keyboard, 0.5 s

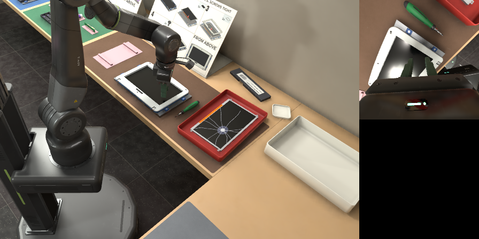R -11 837 951, -1 100 0, -14 0 -99, 32. Base. Camera 900, 4 72 69, 100 -5 0

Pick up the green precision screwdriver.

> d95 f9 s15 i1 q42 x1
